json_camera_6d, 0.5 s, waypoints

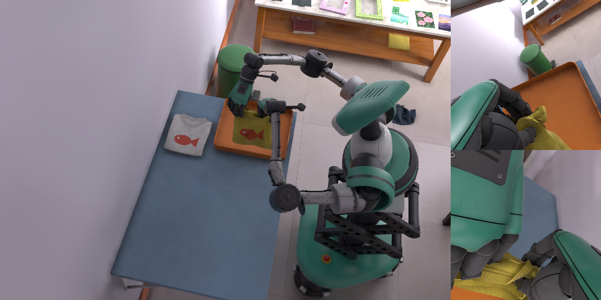R 67 -154 1942, -4 58 82, -46 71 -53, 4, tips 16 40 123, 21 60 126, 4 59 126, -13 53 122, -28 55 109. L 182 -128 1927, -4 57 82, 6 82 -57, 7, tips 15 -38 123, 22 -61 125, 4 -60 125, -13 -57 122, -27 -58 109. Base. Camera 1705, 4 -58 -81
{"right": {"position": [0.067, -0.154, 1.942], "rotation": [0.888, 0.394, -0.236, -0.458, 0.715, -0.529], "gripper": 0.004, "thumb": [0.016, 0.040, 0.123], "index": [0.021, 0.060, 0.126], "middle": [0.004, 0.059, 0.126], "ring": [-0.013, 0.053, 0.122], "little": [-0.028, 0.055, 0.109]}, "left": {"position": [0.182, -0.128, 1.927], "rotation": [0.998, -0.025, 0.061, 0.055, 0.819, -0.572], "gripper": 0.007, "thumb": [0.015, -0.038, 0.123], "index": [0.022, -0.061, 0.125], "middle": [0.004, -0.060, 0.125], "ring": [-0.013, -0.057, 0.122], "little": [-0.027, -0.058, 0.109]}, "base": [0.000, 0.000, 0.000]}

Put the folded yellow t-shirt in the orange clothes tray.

{"right": {"position": [0.067, -0.154, 1.942], "rotation": [0.888, 0.394, -0.236, -0.458, 0.714, -0.529], "gripper": 0.000, "thumb": [0.018, 0.059, 0.115], "index": [0.020, 0.047, 0.121], "middle": [0.004, 0.053, 0.123], "ring": [-0.013, 0.053, 0.122], "little": [-0.028, 0.055, 0.109]}, "left": {"position": [0.183, -0.128, 1.927], "rotation": [0.998, -0.025, 0.061, 0.055, 0.818, -0.572], "gripper": 0.000, "thumb": [0.017, -0.054, 0.116], "index": [0.021, -0.049, 0.121], "middle": [0.005, -0.055, 0.123], "ring": [-0.013, -0.057, 0.122], "little": [-0.027, -0.058, 0.109]}, "base": [0.000, -0.001, 0.000]}
